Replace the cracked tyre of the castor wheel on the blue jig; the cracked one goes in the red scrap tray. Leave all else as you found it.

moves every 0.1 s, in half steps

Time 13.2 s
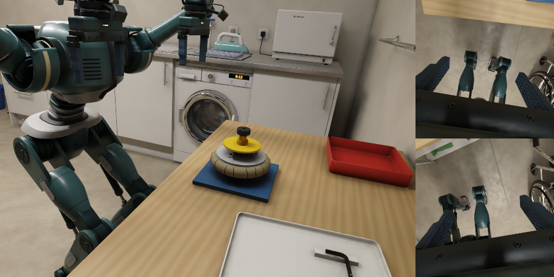C523 R442538422501600500455500411110e374496390 L492536484501600500454500411110e494495557

hold
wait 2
R500502500e500494498 Le502494502
Re500490496 L500502500e504490501
Re499486494 Le506488503
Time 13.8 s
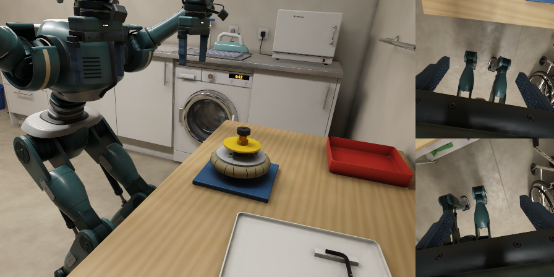C523 R442538422501600500455500411110e374495390 L492536484501600500454500411110e494493558

Re499484494 Le506486503
Re499482494 Le506482503
Re499480494 Le506482503
Re501478494 Le506480501
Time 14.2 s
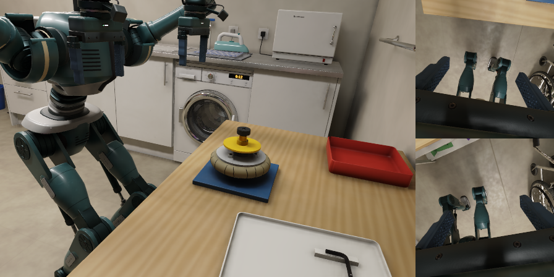C523 R442538422501600500455500411110e374491389 L492536484501600500454500411110e495490558

Re501476494 Le508478501
Re501474492 Le508476501
R498502500e501474492 Le508474501
Re503472494 Le508476501
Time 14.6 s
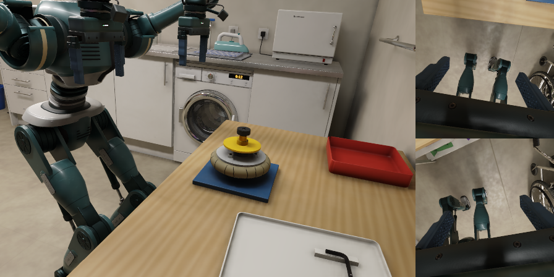C523 R442538422501600500455500411110e375485387 L492536484501600500454500411110e497484558

Re503472494 Le508476501
R500500500e505472493 Le508476501
Re505472493 Le508474499
Re505470493 Le508474499
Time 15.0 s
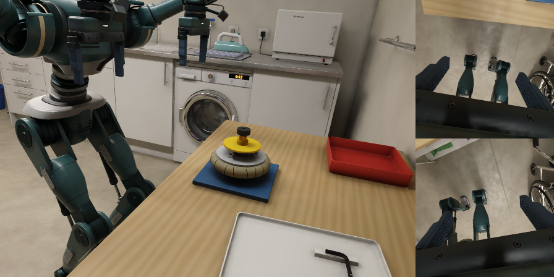C523 R442539422501600500455500411110e376479386 L492536484501600500454501411110e499479558

Re505470495 Le508474499
Re505472495 Le506476499
Re505474495 Le506478497
R500498500e507474495 Le506478497
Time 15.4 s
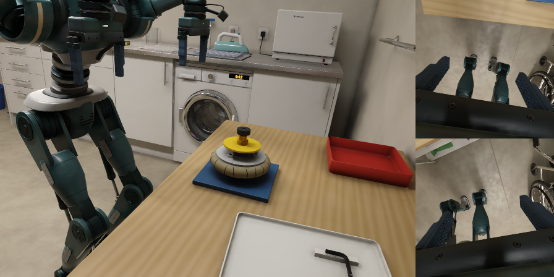C523 R442539422501600500455500411110e377473385 L492536484501600500454500411110e501473558

Re507472495 Le506478497
Re507472495 L498498500e506478497
Re508476497 Le506480497
R498500500e506480497 Le504484498
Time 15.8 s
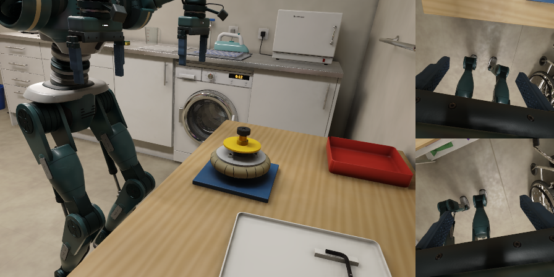C523 R442539422501600500455500411110e379467384 L492536484501600500454501411110e502469557

Re504486498 Le504488498
R500498500
Re502492500 Le502494500
hold
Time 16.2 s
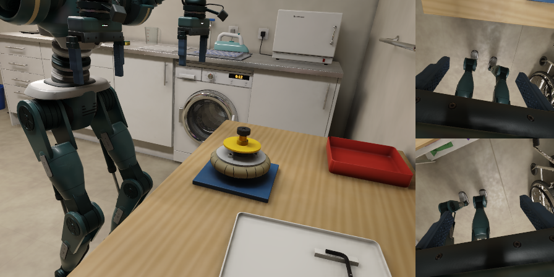C523 R442539422501600500455500411110e380465383 L492536484501600500454501411110e502467557

hold
hold
R500498500
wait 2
B500499501
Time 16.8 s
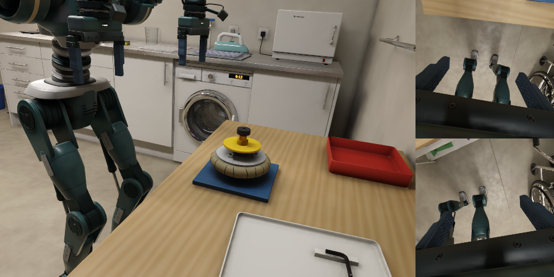C523 R442538422501600500455500411110e380464383 L492536484501600500454501411110e502467557

B502497503
B504493506
B506488510
B508484514
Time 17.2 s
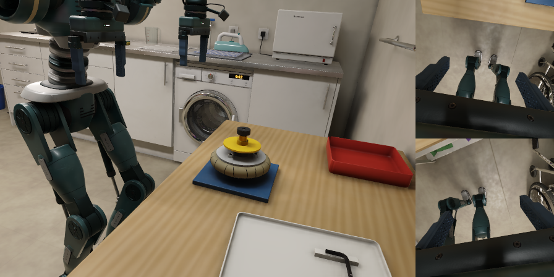C523 R444538419501600499457500410110e382464380 L493536482501600500456500410110e502467555

B509481517
B511477520
B513474523
B515471525
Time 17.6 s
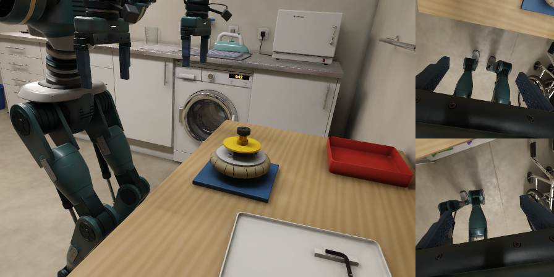C523 R450538411501600500463500407110e390464369 L494536477501600500462500408110e499467551

B516469527
B517467529
B518466531
B519464532
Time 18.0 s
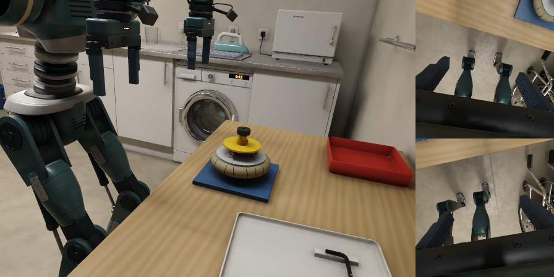C523 R459538400501600500471500404110e403464353 L497536470501600500470500404110e495467544

B519463533
B519463533
B519463533
B519463532
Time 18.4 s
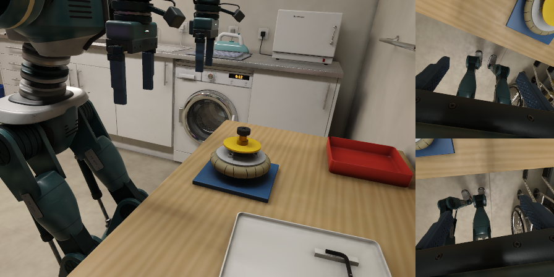C523 R471538389501600500481500402110e420464336 L502536462501600500480500402110e492467536

B519465531
B518466530
B517468529
B515470527
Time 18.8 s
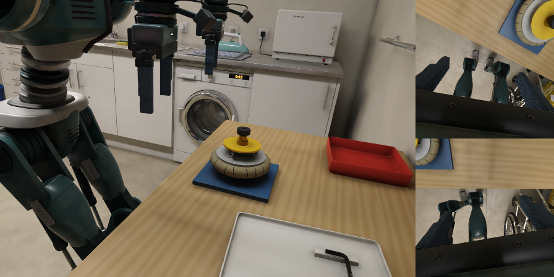C523 R482538380501600500490500400110e436464323 L506536456501600500489501401110e490467528

B514473524
B512476521
B511479518
B509483515
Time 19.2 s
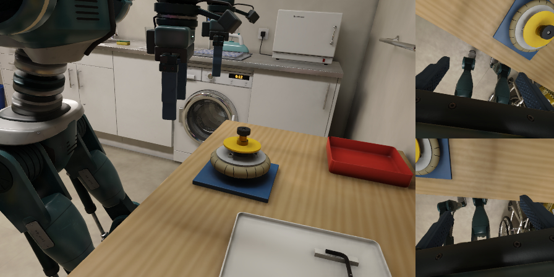C523 R491538374501600500496500400110e449464314 L510536452500600501496501400110e489467523

B507486512
B505490509
B503494505
hold
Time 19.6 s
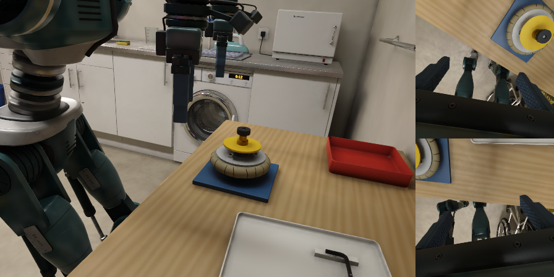C523 R494538372501600500499500400110e455464310 L511536450500600501498501400110e488467520

hold
hold
B500500507
B500499521
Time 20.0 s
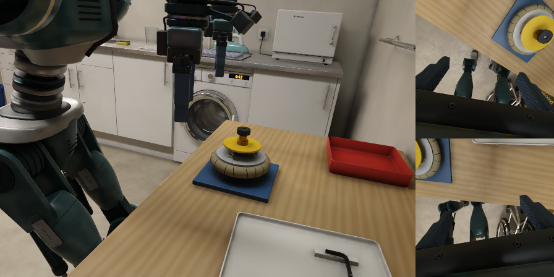C523 R495538373501600500500500400110e455464311 L511536452500600501499501400110e488467521

B500499538
B500500552
B500500561
B500500563
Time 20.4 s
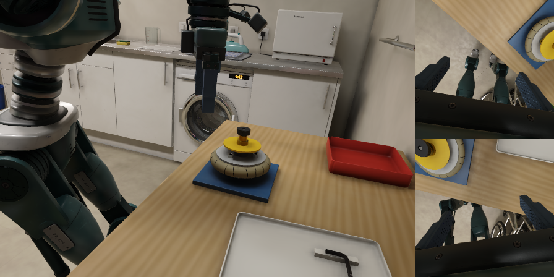C523 R503538388501600500516500401110e473464319 L506536468500600501516500401110e474467531

B500500559
B500500550
B500500535
B500500517
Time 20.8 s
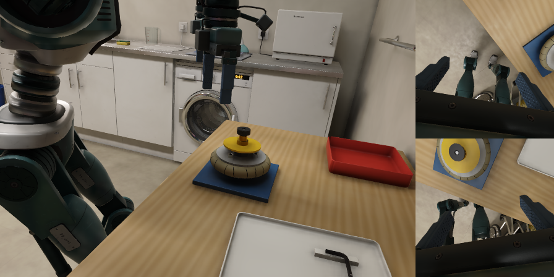C523 R508538402501600500530500404110e489464330 L500536481500600500529500404110e458467540

hold
hold
hold
hold
hold
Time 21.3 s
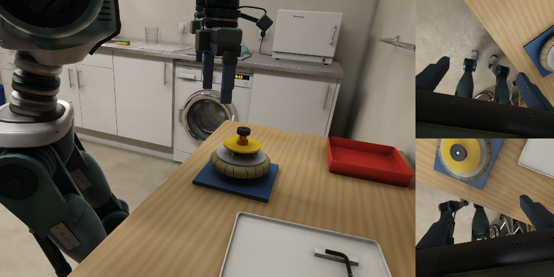C523 R508538401501600500529500404110e490464330 L500536481500600501529501404110e457467540

R502500500500502500500
R506500499502510500500
R510502501502520500500e503518494
R518504498504532500500e503526490
